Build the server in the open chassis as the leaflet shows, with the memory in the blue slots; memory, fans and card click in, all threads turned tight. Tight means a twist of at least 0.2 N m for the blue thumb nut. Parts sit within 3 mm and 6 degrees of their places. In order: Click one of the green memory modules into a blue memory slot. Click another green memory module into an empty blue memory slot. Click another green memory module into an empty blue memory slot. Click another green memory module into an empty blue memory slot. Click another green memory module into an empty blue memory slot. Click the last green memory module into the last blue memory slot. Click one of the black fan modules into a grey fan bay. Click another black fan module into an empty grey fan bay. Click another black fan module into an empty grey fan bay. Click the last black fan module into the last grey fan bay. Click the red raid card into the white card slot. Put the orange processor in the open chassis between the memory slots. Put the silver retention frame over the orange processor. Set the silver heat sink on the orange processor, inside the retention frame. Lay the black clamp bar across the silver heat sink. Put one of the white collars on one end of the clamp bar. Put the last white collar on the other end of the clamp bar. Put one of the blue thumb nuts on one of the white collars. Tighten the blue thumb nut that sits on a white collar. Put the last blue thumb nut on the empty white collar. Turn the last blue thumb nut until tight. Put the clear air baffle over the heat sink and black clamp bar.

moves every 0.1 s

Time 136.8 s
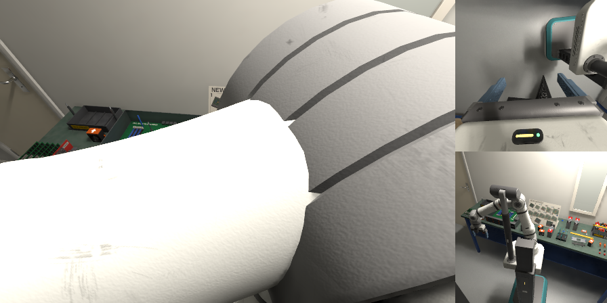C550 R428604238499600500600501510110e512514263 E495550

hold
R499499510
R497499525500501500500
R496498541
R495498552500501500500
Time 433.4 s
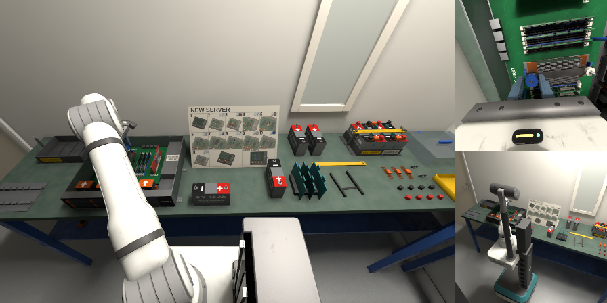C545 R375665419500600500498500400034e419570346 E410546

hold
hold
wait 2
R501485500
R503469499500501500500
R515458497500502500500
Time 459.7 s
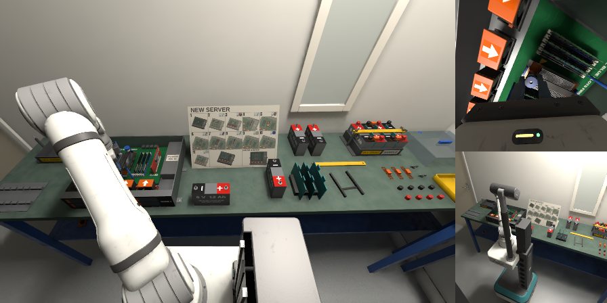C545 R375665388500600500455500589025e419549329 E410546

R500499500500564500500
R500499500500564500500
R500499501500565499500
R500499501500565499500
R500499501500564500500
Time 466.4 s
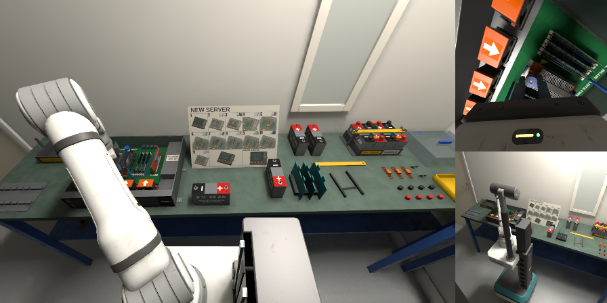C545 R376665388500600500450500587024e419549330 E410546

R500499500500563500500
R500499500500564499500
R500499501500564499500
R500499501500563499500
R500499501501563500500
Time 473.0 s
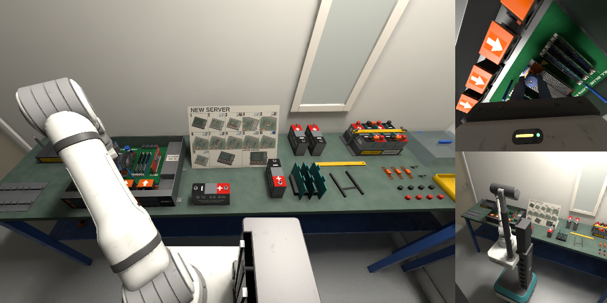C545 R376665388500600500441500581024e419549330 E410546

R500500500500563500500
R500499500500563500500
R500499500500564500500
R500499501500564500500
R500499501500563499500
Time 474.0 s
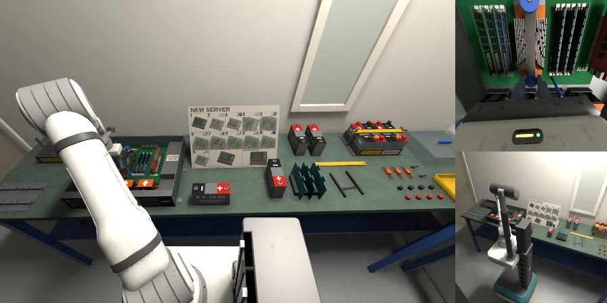C545 R375665388500600500600500498024e419549330 E410546

R500499501500563499500
R501499501500563499500
R501499501500564499500
R501499501500564499500
R501499501500563499500
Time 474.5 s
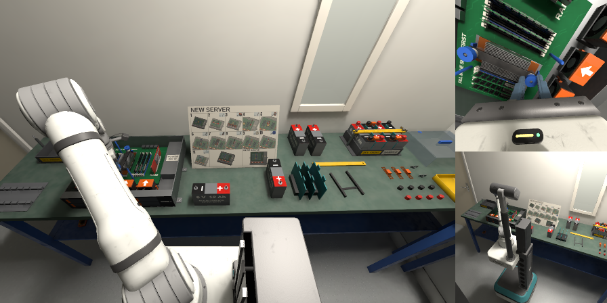C545 R375665388499600500543500410024e419549330 E410546

R501499501500563499500
R501499501500563499500
R501499501500563499500
R501499500500550499500
R501499500500527500500
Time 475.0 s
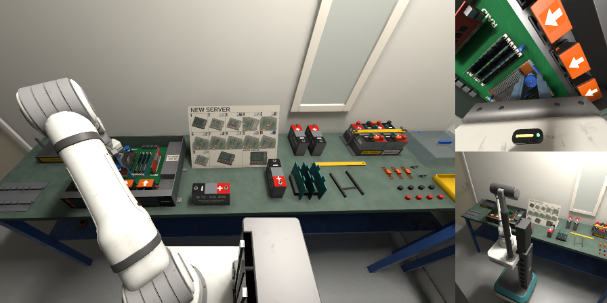C545 R375665388500600500444500417024e419549330 E410546

hold
R501499500500501500500
hold
hold
R501499500500500500510
R501499500500500500508
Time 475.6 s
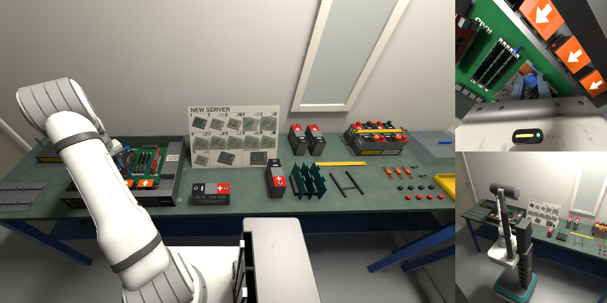C545 R376665388499600500438500422030e419549330 E410546

hold
hold
R500500500500488499500
R500500500500466500500
R500500500500449500500
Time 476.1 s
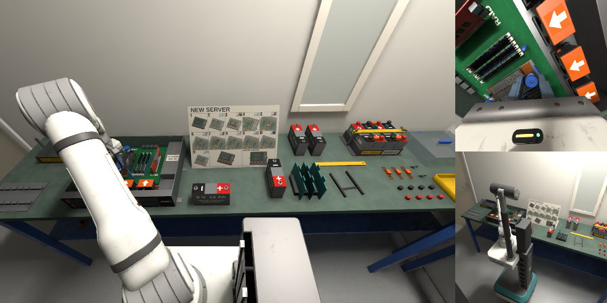C545 R376665388500600500463500407032e419549330 E410546

R500500500500443500500
R500499500500442500500
R500500500499442500500
R500500500499442500500
R500500500500442501500
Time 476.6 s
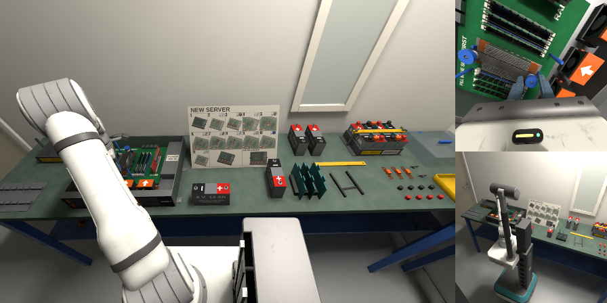C545 R376665388500600500559500420032e419549330 E410546

R500499500500441501500
R500499500500441500500
R500500500500442500500
R500500500500442500500
R500500500500442500500
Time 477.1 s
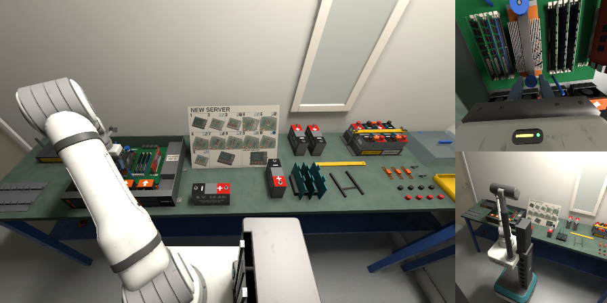C545 R376665388500600500600500509032e419549330 E410546

R500500500500442500500
R500500500499442500500
R500499500499442500500
R500499500500442500500
R500500499500442500500
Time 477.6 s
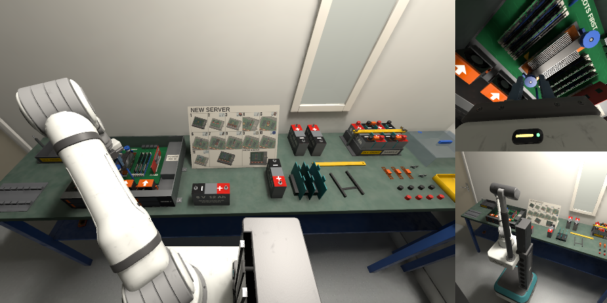C545 R375665388500600500545500589032e419549330 E410546

R500500499500454500468
R500500500500475500500
hold
hold
hold
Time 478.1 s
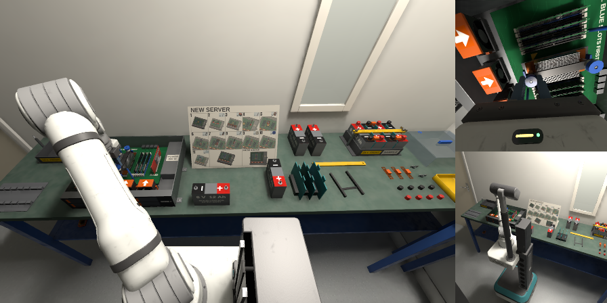C545 R375665388500600500514500599023e419549329 E410546

hold
R501500501500512500500
R501500501500532500500
R501500501500548500500
R501500500500554500500
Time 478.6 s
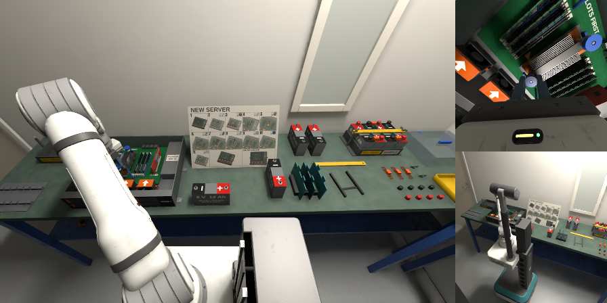C545 R375665388500600500557500582023e419549330 E410546

R501500500500555500500
R501500500500555500500
R501500500500555500500
R501500500500555499500
R500500500500555499500
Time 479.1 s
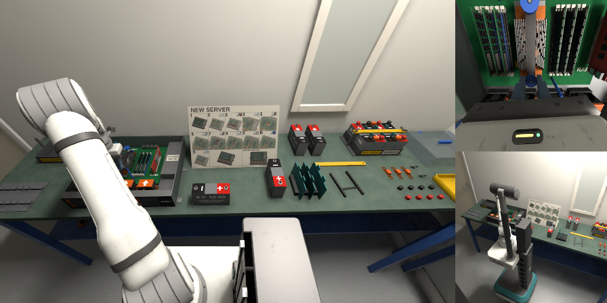C545 R375665388500600500600500500023e419549330 E410546

R500500500500555499500
R500500500500554499500
R500500500500554499500
R500499500500543499500
R500499500500523499500
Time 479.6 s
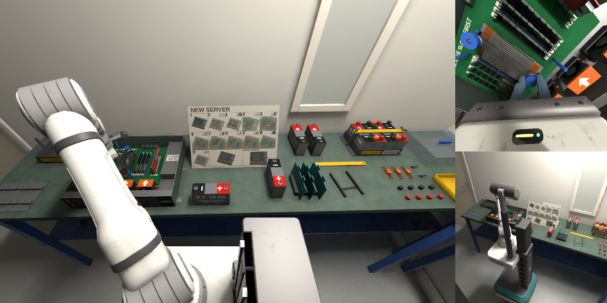C545 R375665388500600500566500425023e419549330 E410546

hold
hold
hold
R500499500500517500500
R500499500500531500500
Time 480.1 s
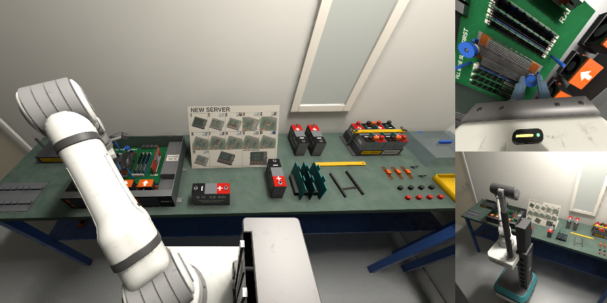C545 R375665388500600500553500415023e419549329 E410546

R500499500500526500500
R500499500500511500500
hold
hold
R500499500500517500500
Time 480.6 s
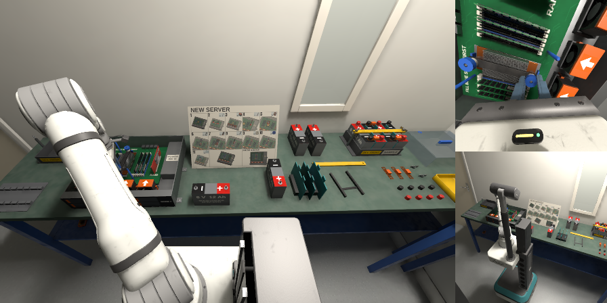C545 R376665388500600500538500408023e419549329 E410546

R500499500500531500500
R500499500500526500500
hold
hold
hold
